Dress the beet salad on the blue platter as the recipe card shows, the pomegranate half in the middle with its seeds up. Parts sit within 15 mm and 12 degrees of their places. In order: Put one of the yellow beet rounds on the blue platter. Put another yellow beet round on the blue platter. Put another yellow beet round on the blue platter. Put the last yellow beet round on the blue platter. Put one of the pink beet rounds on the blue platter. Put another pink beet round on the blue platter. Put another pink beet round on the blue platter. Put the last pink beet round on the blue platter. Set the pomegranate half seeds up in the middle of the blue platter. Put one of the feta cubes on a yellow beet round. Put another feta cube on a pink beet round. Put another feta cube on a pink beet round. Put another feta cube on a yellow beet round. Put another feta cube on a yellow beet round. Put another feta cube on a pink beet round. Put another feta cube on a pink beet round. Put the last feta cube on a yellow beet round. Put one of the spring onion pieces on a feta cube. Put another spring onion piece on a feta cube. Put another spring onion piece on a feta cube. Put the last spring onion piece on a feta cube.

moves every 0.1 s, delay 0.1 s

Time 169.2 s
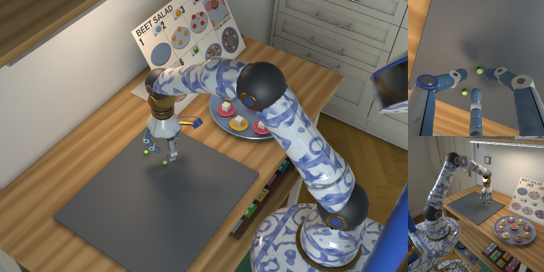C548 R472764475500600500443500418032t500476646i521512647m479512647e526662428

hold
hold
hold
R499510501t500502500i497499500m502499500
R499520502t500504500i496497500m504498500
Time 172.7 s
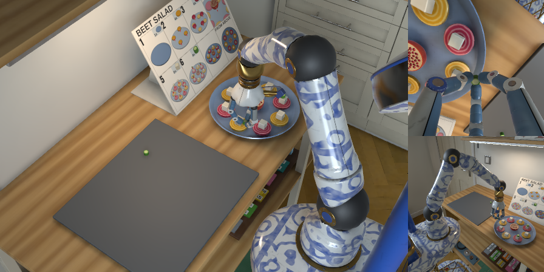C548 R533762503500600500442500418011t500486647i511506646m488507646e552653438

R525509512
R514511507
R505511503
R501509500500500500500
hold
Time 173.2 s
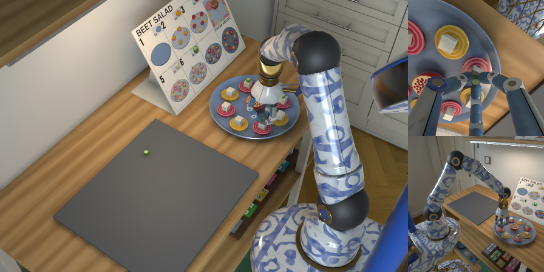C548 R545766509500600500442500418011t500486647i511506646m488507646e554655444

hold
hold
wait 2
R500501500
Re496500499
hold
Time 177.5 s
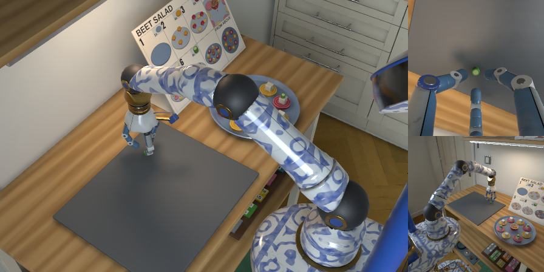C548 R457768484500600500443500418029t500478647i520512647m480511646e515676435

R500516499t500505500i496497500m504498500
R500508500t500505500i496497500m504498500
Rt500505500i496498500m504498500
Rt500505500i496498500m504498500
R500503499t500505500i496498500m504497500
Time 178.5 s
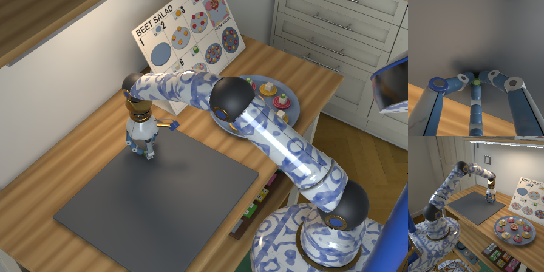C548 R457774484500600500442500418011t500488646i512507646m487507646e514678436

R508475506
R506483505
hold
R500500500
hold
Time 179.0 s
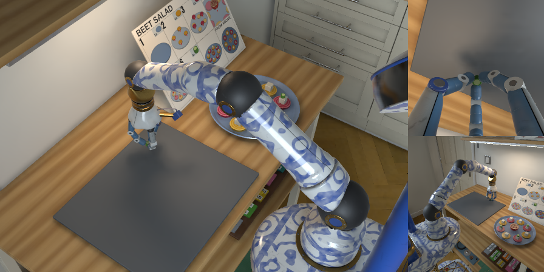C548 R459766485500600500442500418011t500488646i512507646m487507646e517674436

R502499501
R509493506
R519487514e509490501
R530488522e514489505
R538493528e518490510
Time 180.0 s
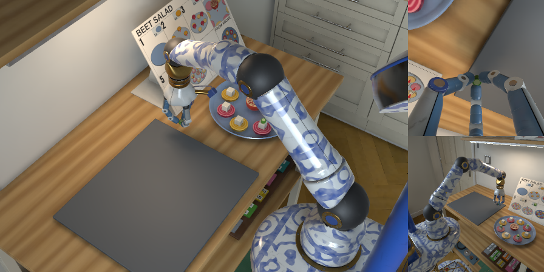C548 R486761504500600500443500418011t500488646i512507646m487507646e529667443

R543500532e516500516
R543500531e516502517
R541501530e515504517
R536504527e512505516
R528506521
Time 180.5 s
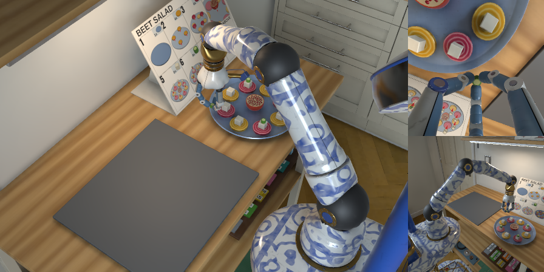C548 R509762521500600500443500418011t500488646i512507646m487507646e538668452

R519509514
R510511507
R504510503
R501508501
R500504500
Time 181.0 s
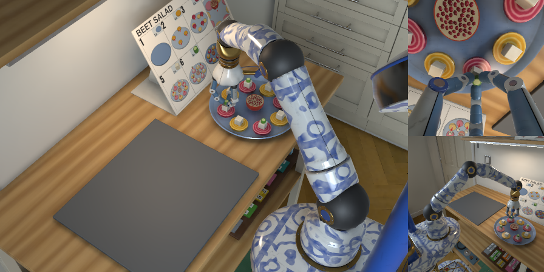C548 R518766528500600500443500418011t500488646i512507646m487507646e541670457

hold
hold
Rt500502499i497498499m503498499
R500499499t500501500i499500500m501500500
Rt500499500i501501500m499501500
Rt500498500i501501500m499501500
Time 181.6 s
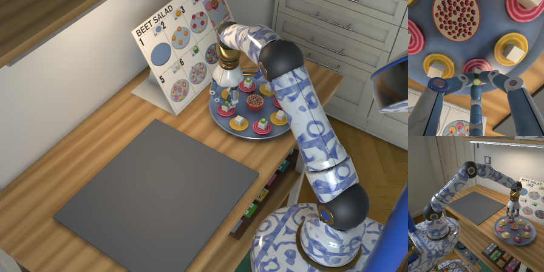C548 R518767528500600500443500418012t500488647i513507647m487508646e541671457

Rt500497499i502501499m498501499
R500498500t500497500i503501500m497501500
R500491500t500491500i507504500m492504500
R500482500t500486500i512507500m488507500
R501468501t500482500i515509500m485509500
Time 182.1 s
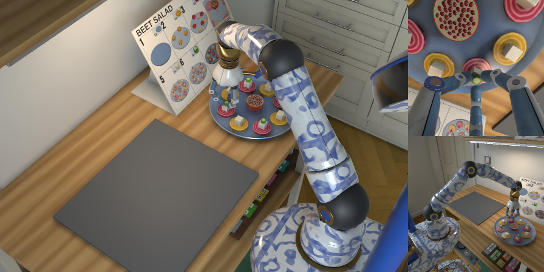C548 R518766528500600500443500418020t500483646i516509646m483510646e541670457

R503456501t500481500i516510500m484510500
R506449500t500482500i517510500m483510500
R511447500t500482500i517510500m483510500
R519449501499500500500t500482500i517510500m483509500
R528453502t500482500i517510500m483509500
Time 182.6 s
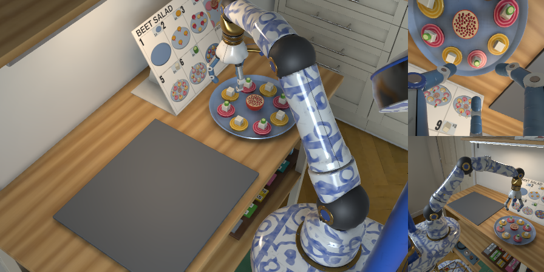C548 R521742528500600501442501418074t500455647i539522647m461523646e546663452

R539465502t500483500i516509500m484509500
R548478502i510506500m491506500
R554490502t500494500m496503500e518492495
R556497502e517493496
R552500501e517495499
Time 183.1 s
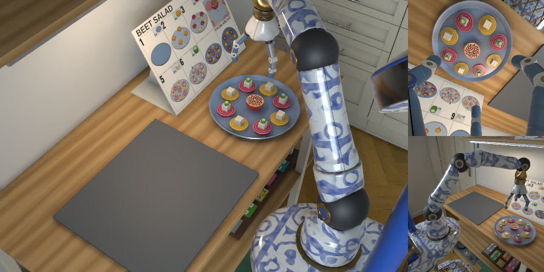C548 R543726529500600500442500418119t500433647i559534647m442534647e556657448

R545500502e515497500
R535500502e511499501
R524500501
R512500500
hold
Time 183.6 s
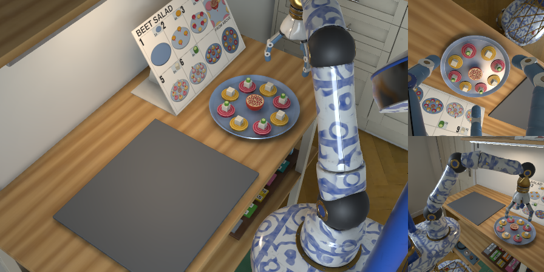C548 R565726529500600500443500418119t500432647i559534647m441534647e563655448

R500500500
hold
hold
hold
hold
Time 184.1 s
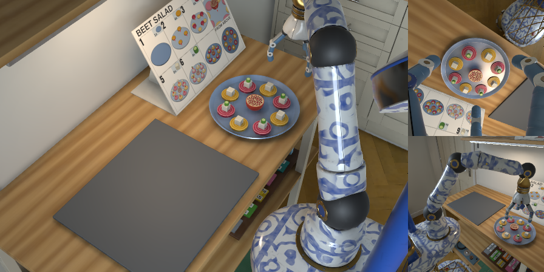C548 R566726529500600500442500418119t500432647i559534647m441534647e564655448

hold
hold
hold
hold
hold
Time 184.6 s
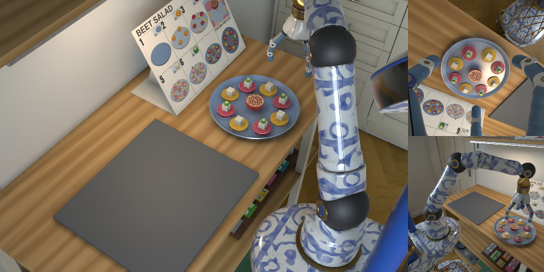C548 R566726529500600500442500418119t500432647i559534647m441534647e564655448

done
